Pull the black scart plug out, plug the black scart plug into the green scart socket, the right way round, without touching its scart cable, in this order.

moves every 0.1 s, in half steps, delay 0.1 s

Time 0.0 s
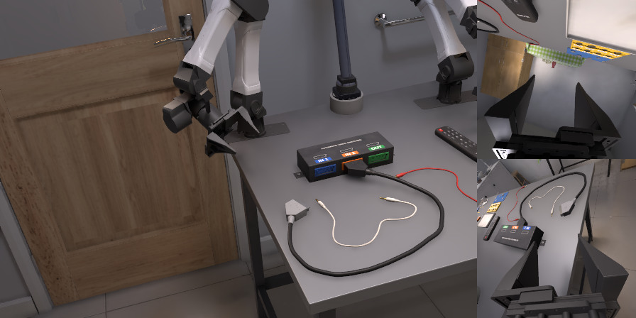C531 R487648513562547438422527443075 L653648524506543410600494504075

hold
R504500499499496502500
R508500500497492505500
R518498499493482510500
R529498498487472518500
R543498498481458528500
R556498499476448534500
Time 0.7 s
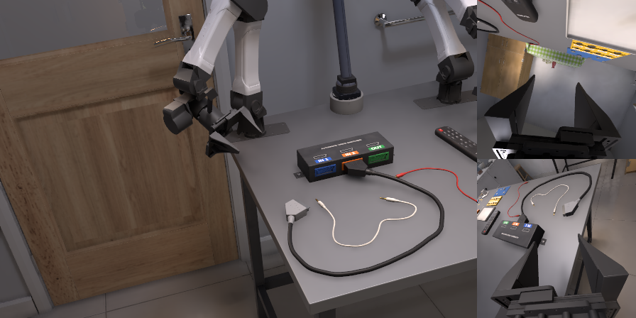C531 R490647513565548441427521435075 L653648524506543410600494504075

R563498496474440539500
R565500494471436544500
R565500494471436544500
R565502496471434544500
R564504498471434544500
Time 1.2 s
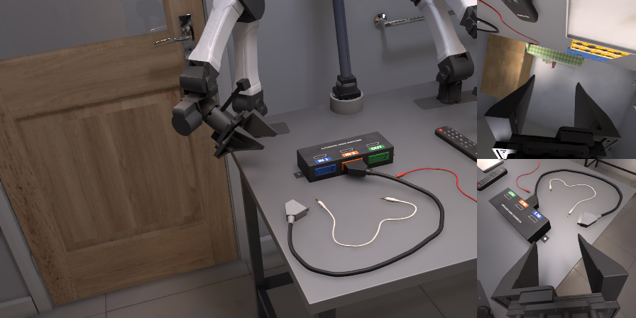C531 R503647512571558460459488410075 L653648524506543410600494504075

R563504496471434544500
R563504496473434543500
R564504498475436545500
R562506499473434545500
R562506499473434545500
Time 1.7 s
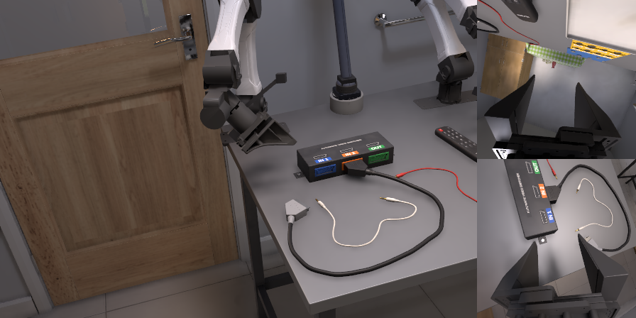C531 R517648511564574479512464408075 L653648524506543410600494504075

R561508495473434545500
R560508493473434545500
R560510491471432544500
R559512489471432544500
R559514489471432544500
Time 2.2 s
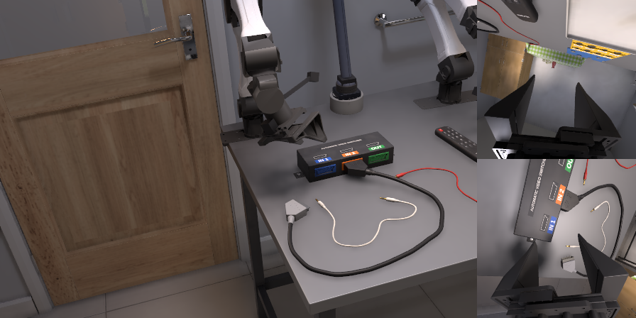C531 R530649510544589489565460435075 L653648524506543410600494504075

R557516490471434544500
R559520487470434542500
R560522483470438540500
R558526483473442535500
R553528489478448531500
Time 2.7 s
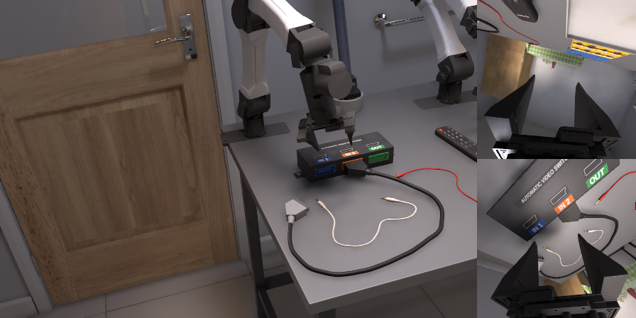C531 R542653507521597484596477483075 L653648524506543410600494504075

R544530494482456526500
R536530496485462521500
R527528500488468518500
R518528505492476515500
R512522507495482512500
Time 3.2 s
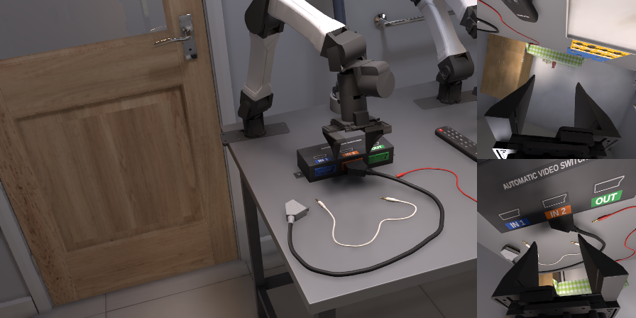C531 R551659506508597476599495516075 L653648524506543410600494504075

R508516506
R504512507501494504500
hold
hold
R499508502
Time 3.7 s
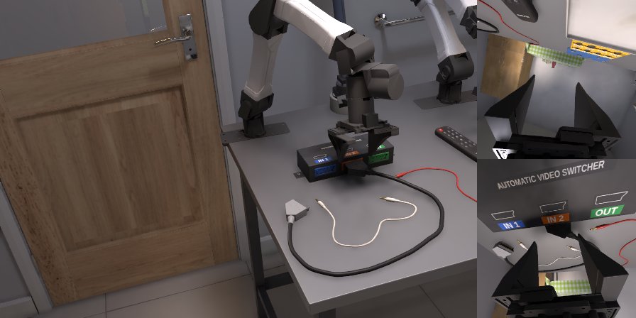C531 R553662507506597475597500524075 L653648524506543410600494504075

hold
hold
R502508501500500500500
R510520493500502494500
R519534486499506488494
R518544491499506488500
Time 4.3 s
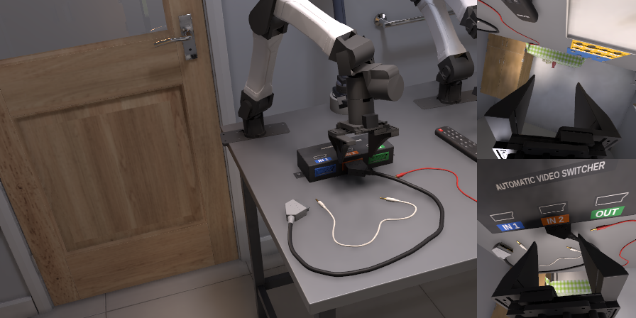C531 R553663506507596475597499523075 L653648524506543410600494504075

R508546498501506489490
R497536503
R491524507503502497460
R492512509502502501460
R496508509502502501460
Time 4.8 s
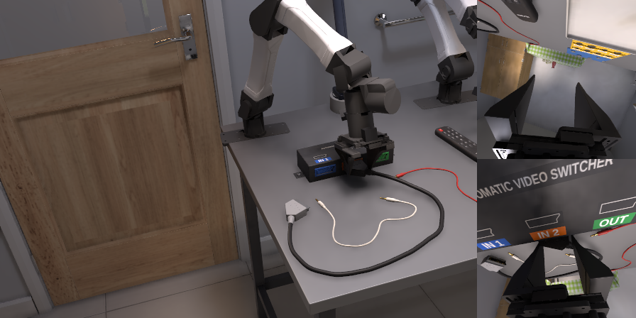C531 R554670505512596474598493520047 L653648524506543410600494504075

R494508508504502501490
R495508510504502501490
R497506511504500501490
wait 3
R510498485493492496500
R524490462481484491500
R539480439468476489500
R546470420460476484500
R542468413461494480500
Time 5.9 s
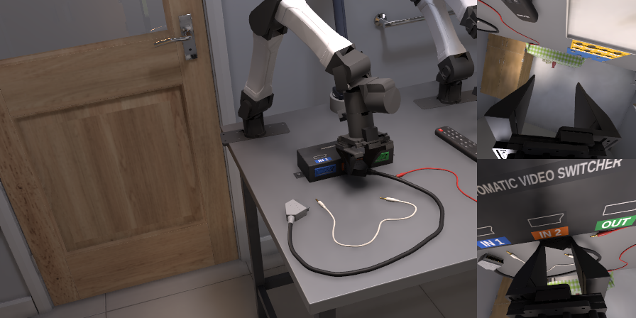C531 R555670505513595473596494526046 L653648524506543410600494504075

R538468408461514480500
R533468403462530478500
R529466398462544476500
R527466392461552474500
R526466388459550474500
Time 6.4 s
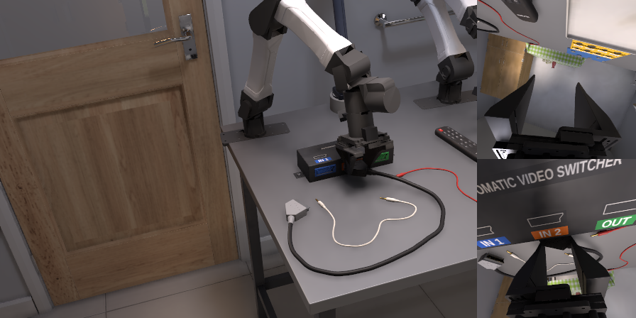C531 R554670504512595471598494521046 L653648524506543410600494504075

R534466394458530477500
R541466403458506479500
R545468410460490482500
R549468417458474485500
R553468422458464485500
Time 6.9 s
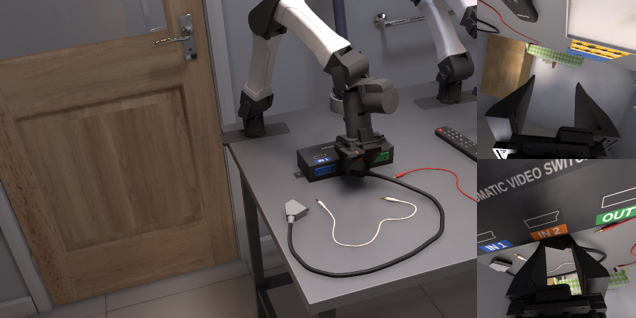C531 R554670504510595471599493513046 L653648524506543410600494504075

R552468427461466486500
R543470425464488483500
R535470419468514482500
R530470415469530480500
R526470409469542478500
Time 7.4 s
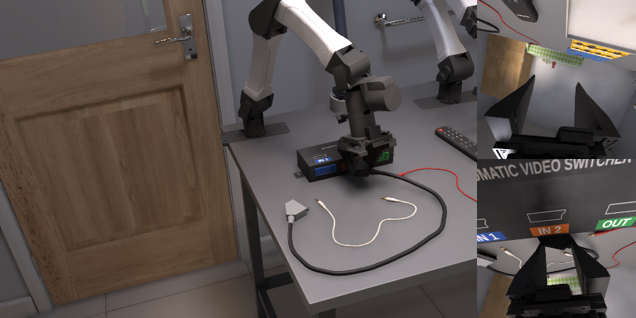C531 R556669503515594470595494530046 L653648524506543410600494504075

R525468407466546476500
R519472428476540480500
R513480459486520487500
R514484477490498495500
R514488490491486498500
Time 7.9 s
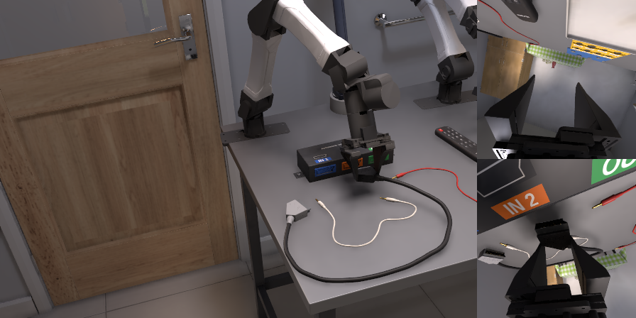C531 R557667493514589456599488507046 L653648524506543410600494504075

R512490492492480500500
R511492495
R509492495496492499500
hold
hold
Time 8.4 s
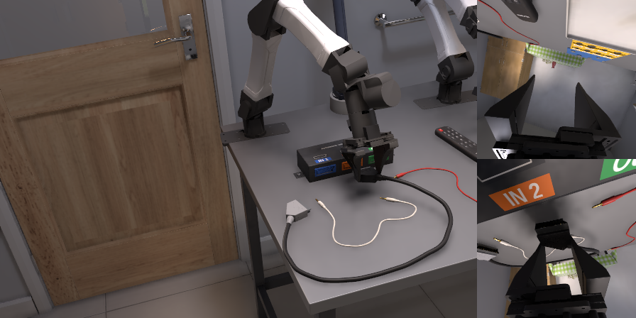C531 R558667493517588456598489516046 L653648524506543410600494504075

R520498511504498501500
R530506525512498507500
R545510535517498510500
R554512535517498510500
R559512531514496506500
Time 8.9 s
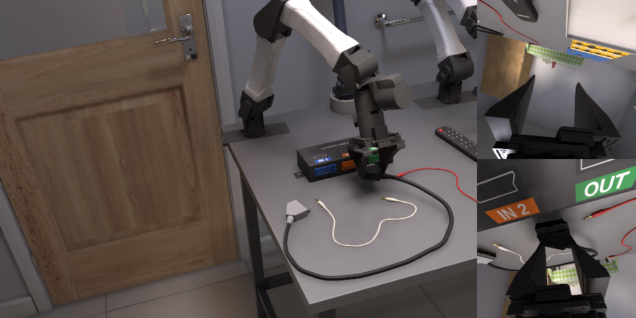C531 R562668498513592463598493516046 L653648524506543410600494504075

R558510527514496504500
R553508524511494503500
R544506523509494502500
R528504525506496500500
R514502525504496501500
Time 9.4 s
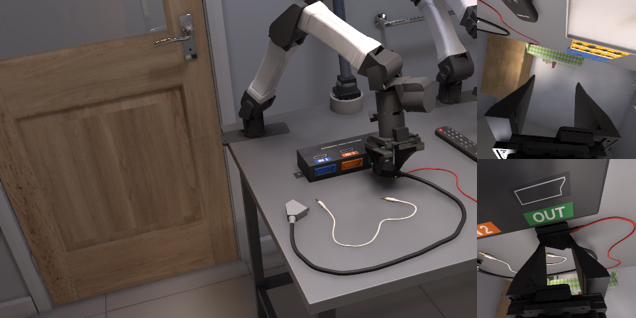C531 R572671504510596473598495519046 L653648524506543410600494504075

R507500519
R506500513
hold
hold
R506498505
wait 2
R508494506499496496500
R510490507498496494500
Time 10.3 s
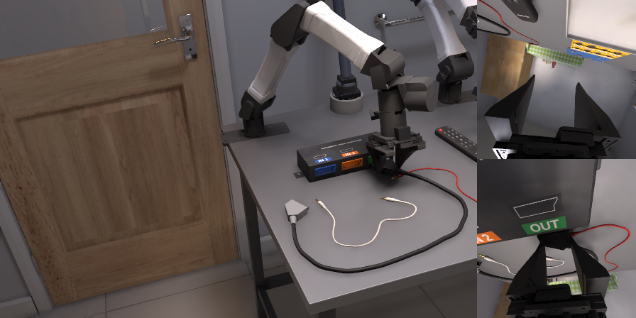C531 R573671506509596473598496519046 L653648524506543410600494504075

R509486508498496492500
R504484507
R502486508
R504490507497498497500
R503494510499498498500
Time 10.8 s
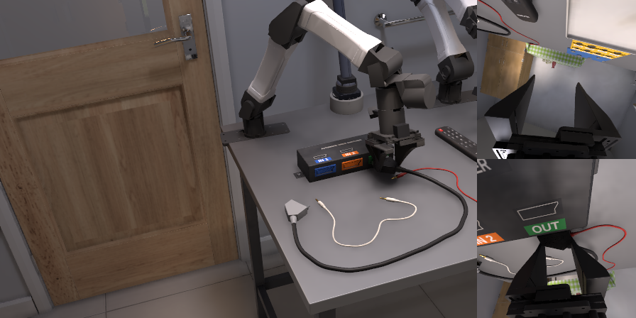C531 R573670507511596473598494520046 L653648524506543410600494504075

R501496516504496499500
R495500526509496502500
R489502541514494504500
R487502543516494506500
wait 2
R493494521509498502500
R497488505504498499500
R496488507
R494490516506498500500
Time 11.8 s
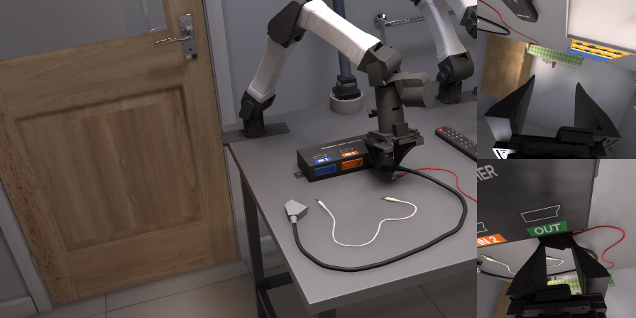C531 R572670507511596473598494521046 L653648524506543410600494504075

R491492526511496503500
R486494531516496504500
R485492534
R489492532514496504500
R488492531
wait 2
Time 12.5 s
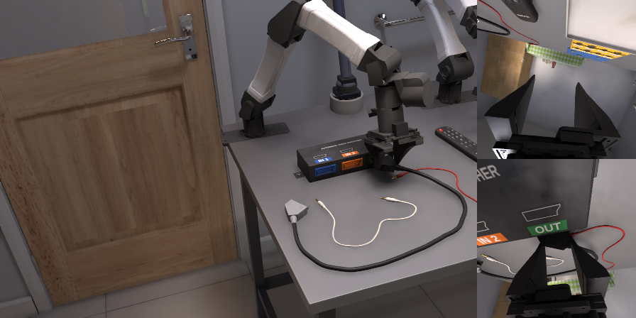C531 R572670508511596474598494521046 L653648524506543410600494504075

R478498562524494510500
R466504593535490515500
R454506622545488520500
R441506648557488525500
R426504675568486533500
R412500702579484537500
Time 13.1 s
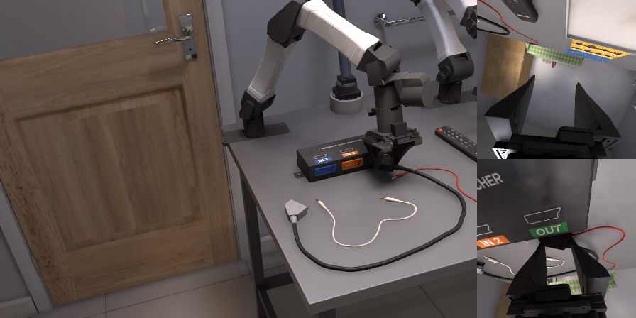C531 R572670510511596476598494520046 L653648524506543410600494504075

R399496727592482544500
R387492751601478548500
R385488760605466547500
R386488764607456546500
R384488762609456548500
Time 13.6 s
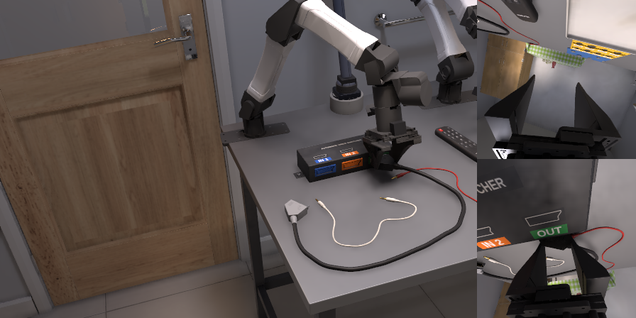C531 R572670511512596476597494523046 L653648524506543410600494504075

R383488758608466550500
R381488751604484551500
R381490744601500554500
R379492739600514557500
R381494732597520555500
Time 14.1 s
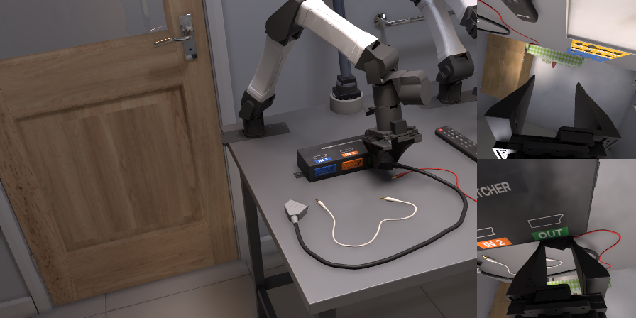C531 R571670512511596476597494522046 L653648524506543410600494504075

R383494731
R384494733599510555500
R386492741602496552500
R385490745604486551500
R386490749606478551500
R389490744604476549500
R402494717592482544500
